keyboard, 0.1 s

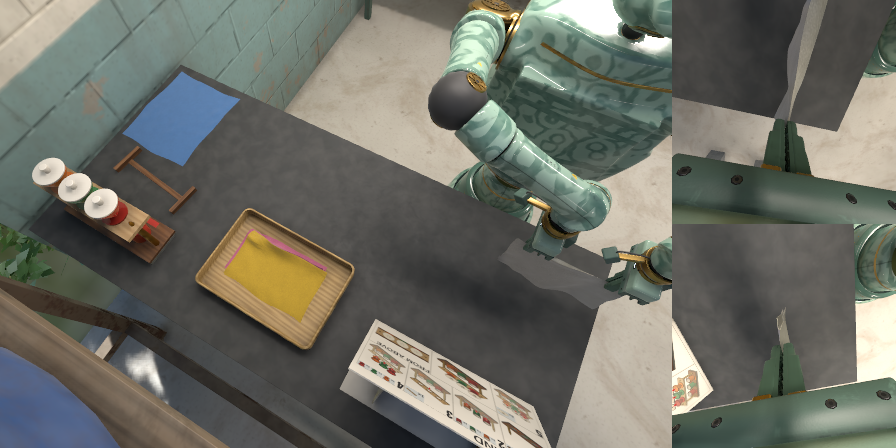R 416 829 294, 0 100 0, 49 0 87, 2. L 572 829 204, 0 100 0, 49 0 87, 2. Base. Camera 1035, -2 92 39, 100 2 0

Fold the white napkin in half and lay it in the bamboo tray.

R> x2 L> x2 B 1 -17 0.0
